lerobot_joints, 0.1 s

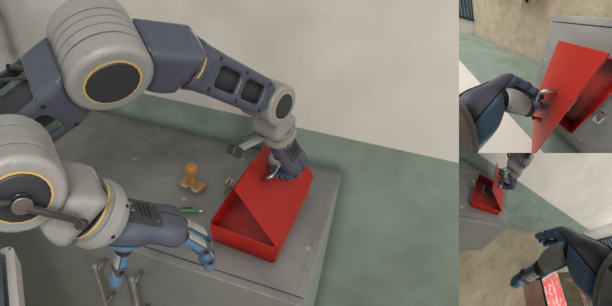R joints 9 -22 16 144 3 21 5, 496 -81 346, 0 0 -100, 100 0 0, 81, tips 13 -10 103, 18 89 104, 3 90 105, -11 90 102. L joints -13 50 -25 84 30 30 -86, 810 195 157, 2 60 -80, -57 67 48, 3, tips 12 -31 104, 17 -46 105, 3 -47 105, -11 -47 102. Torso joints 587. Camera 437 -411 774, 31 71 -63, 92 -40 0
{"right_j1.pos": 8.8, "right_j2.pos": -22.2, "right_j3.pos": 16.0, "right_j4.pos": 143.9, "right_j5.pos": 3.2, "right_j6.pos": 20.8, "right_j7.pos": 5.4, "right_grip.pos": 100, "right_thumb_x.pos": 12.5, "right_thumb_y.pos": -10.3, "right_thumb_z.pos": 103.3, "right_index_x.pos": 17.8, "right_index_y.pos": 89.0, "right_index_z.pos": 104.3, "right_middle_x.pos": 3.3, "right_middle_y.pos": 89.6, "right_middle_z.pos": 105.3, "right_ring_x.pos": -10.6, "right_ring_y.pos": 89.9, "right_ring_z.pos": 102.2, "left_j1.pos": -13.3, "left_j2.pos": 49.7, "left_j3.pos": -25.3, "left_j4.pos": 83.9, "left_j5.pos": 29.7, "left_j6.pos": 30.3, "left_j7.pos": -86.1, "left_grip.pos": 4, "left_thumb_x.pos": 12.3, "left_thumb_y.pos": -30.9, "left_thumb_z.pos": 104.3, "left_index_x.pos": 17.3, "left_index_y.pos": -46.5, "left_index_z.pos": 105.0, "left_middle_x.pos": 3.4, "left_middle_y.pos": -47.1, "left_middle_z.pos": 105.1, "left_ring_x.pos": -10.5, "left_ring_y.pos": -47.1, "left_ring_z.pos": 102.1, "t1.pos": 586.9}

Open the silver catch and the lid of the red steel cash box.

{"right_j1.pos": 8.8, "right_j2.pos": -22.2, "right_j3.pos": 15.9, "right_j4.pos": 143.9, "right_j5.pos": 3.2, "right_j6.pos": 20.7, "right_j7.pos": 5.4, "right_grip.pos": 100, "right_thumb_x.pos": 12.5, "right_thumb_y.pos": -10.3, "right_thumb_z.pos": 103.3, "right_index_x.pos": 17.8, "right_index_y.pos": 89.0, "right_index_z.pos": 104.3, "right_middle_x.pos": 3.3, "right_middle_y.pos": 89.6, "right_middle_z.pos": 105.3, "right_ring_x.pos": -10.6, "right_ring_y.pos": 89.9, "right_ring_z.pos": 102.2, "left_j1.pos": -19.9, "left_j2.pos": 54.1, "left_j3.pos": -32.1, "left_j4.pos": 77.1, "left_j5.pos": 24.4, "left_j6.pos": 36.1, "left_j7.pos": -79.2, "left_grip.pos": 4, "left_thumb_x.pos": 12.1, "left_thumb_y.pos": -31.4, "left_thumb_z.pos": 104.2, "left_index_x.pos": 17.2, "left_index_y.pos": -46.7, "left_index_z.pos": 105.0, "left_middle_x.pos": 3.4, "left_middle_y.pos": -47.3, "left_middle_z.pos": 105.5, "left_ring_x.pos": -10.1, "left_ring_y.pos": -48.5, "left_ring_z.pos": 101.9, "t1.pos": 586.8}
